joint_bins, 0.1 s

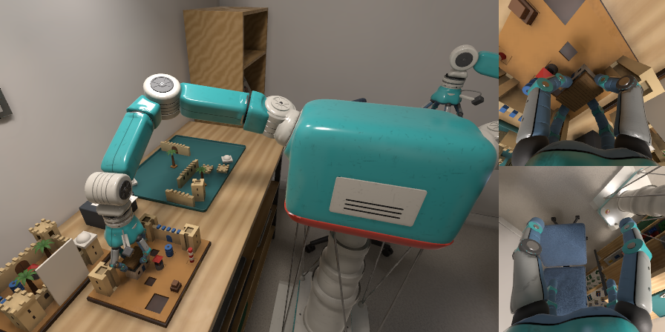R joints 94 75 -59 125 115 -98 -15, 344 -240 261, 0 0 -100, 0 100 0, 126, tips 0 -73 123, 72 0 123, 0 72 123, -72 0 123. L joints 109 121 95 92 76 65 -8, -312 554 69, -2 -1 -100, -100 -1 2, 55, tips 0 33 123, 27 0 123, 0 -36 123, -20 0 123. Torso joints 373. Base. Camera -661 158 632, 81 22 -54, 27 -96 1

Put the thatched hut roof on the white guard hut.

128 128 128 128 128 128 128 255 128 128 128 128 128 128 128 128 128 128 128 128 128 128 128 128 128 127 128 82 128 128 128 128 128 128 128 128 128 128 128 128 128 128 128 128
